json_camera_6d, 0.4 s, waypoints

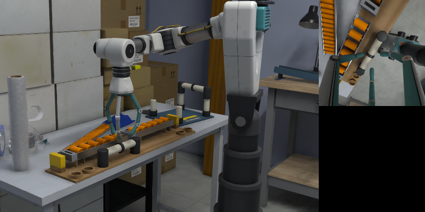R -132 96 1504, -2 97 24, 81 16 -57, 60, tips 0 -36 200, 32 18 199, -32 18 200. Base. Camera 1307, 2 -97 -24
{"arm": {"position": [-0.132, 0.096, 1.504], "rotation": [0.587, -0.186, 0.788, 0.809, 0.157, -0.566], "gripper": 0.060, "thumb": [0.000, -0.036, 0.200], "index": [0.032, 0.018, 0.199], "middle": [-0.032, 0.018, 0.200]}, "base": [0.000, 0.000, 0.000]}

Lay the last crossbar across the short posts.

{"arm": {"position": [-0.134, 0.146, 1.514], "rotation": [0.594, -0.179, 0.784, 0.804, 0.164, -0.572], "gripper": 0.060, "thumb": [0.000, -0.036, 0.200], "index": [0.032, 0.018, 0.200], "middle": [-0.032, 0.019, 0.200]}, "base": [0.000, 0.000, 0.000]}
